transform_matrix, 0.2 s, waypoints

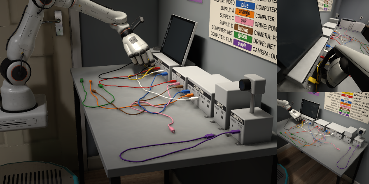R 717 51 835, 43 6 -90, 7 -100 -3, 0, tips 23 55 156, 28 78 159, 9 65 88, -15 61 79, -32 60 71. Base. Camera 189 -1816 1327, 23 92 -31, 97 -24 -1
matrix: 0.900 0.071 0.431 0.717 0.052 -0.997 0.057 0.051 0.433 -0.029 -0.901 0.835; gripper: 0.000; thumb: 0.023 0.055 0.156; index: 0.028 0.078 0.159; middle: 0.009 0.065 0.088; ring: -0.015 0.061 0.079; little: -0.032 0.060 0.071
base: 0.000 0.000 0.000

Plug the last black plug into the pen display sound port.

matrix: 0.900 0.071 0.430 0.721 0.052 -0.997 0.057 0.050 0.433 -0.029 -0.901 0.835; thumb: 0.026 0.067 0.150; index: 0.029 0.066 0.152; middle: 0.009 0.064 0.088; ring: -0.015 0.062 0.079
